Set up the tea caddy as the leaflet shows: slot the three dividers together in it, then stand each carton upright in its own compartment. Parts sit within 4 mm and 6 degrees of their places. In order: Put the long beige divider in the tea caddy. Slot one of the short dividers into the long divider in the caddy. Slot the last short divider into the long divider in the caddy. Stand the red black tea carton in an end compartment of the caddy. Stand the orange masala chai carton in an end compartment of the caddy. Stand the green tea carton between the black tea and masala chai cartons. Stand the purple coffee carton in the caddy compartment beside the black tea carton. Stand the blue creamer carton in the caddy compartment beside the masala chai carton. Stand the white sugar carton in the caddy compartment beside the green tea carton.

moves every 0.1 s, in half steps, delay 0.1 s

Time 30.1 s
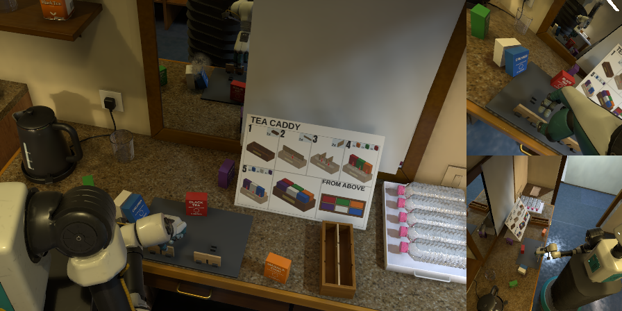C543 R459792470500600500521500598011t515535623i524562625m506561624r490540565l479539559e455744366

Ri500497501m500497501
Rt500502501i500495500m500496500
Rt500504500i500494500m500495500
Rt500505500i500494500m500495500
Rt500505500i500494500m500495500
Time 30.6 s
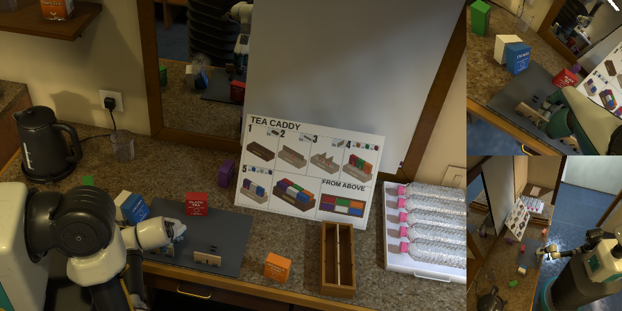C543 R459794469500600500521500598004t515537625i524555626m506555625r490540566l479539560e455744366

Rt500505499i500497499m500499499r500500499
Rt501511496i499495497m499496497r500500497l500500498
Rt502518492i498492495m499494495l501500497
R500488500m499493496r500500497
R497466501t502518493i497490496m500491496r500500497l501501497
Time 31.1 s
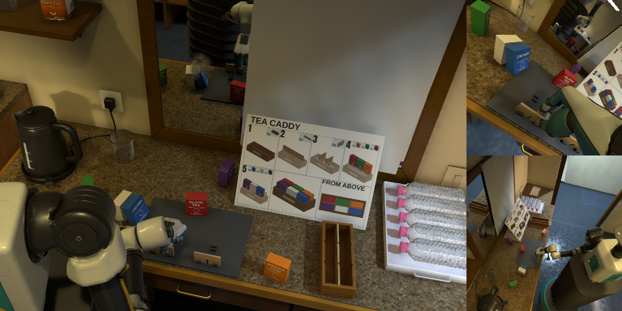C543 R459794469500600500521500598000t515539624i524554626m506554625r490540564l479539558e455744366

R499442502t502517494r500500497
R500424504500498500500r500500497l500500498
R511412518500492500500r500500497l500500498
R525410537500484500500
R543424559503474499500r500501497l500501498
